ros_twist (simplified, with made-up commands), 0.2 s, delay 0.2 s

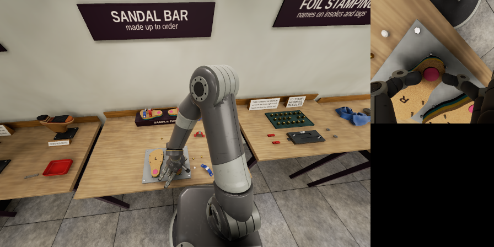R 327 205 867, 0 0 -100, -71 70 0, 37, tips 0 -32 157, 30 123 158, 0 28 159, -30 120 161. Base. Camera 18 156 1701, 65 -1 -76, -1 -100 0

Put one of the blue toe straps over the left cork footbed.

twist: {linear: {x: 0.000, y: -0.002, z: 0.044}, angular: {x: 0.00, y: 0.00, z: 0.00}}
gripper: {position: 0.038}
thumb: {thumb_x: 0.000, thumb_y: -0.043, thumb_z: 0.018}
index: {index_x: 0.000, index_y: 0.022, index_z: -0.017}
middle: {middle_x: 0.000, middle_y: 0.062, middle_z: 0.031}
ring: {ring_x: 0.000, ring_y: 0.001, ring_z: -0.002}
cmd_vel: {linear: {x: 0.000, y: 0.000}, angular: {z: 0.00}}
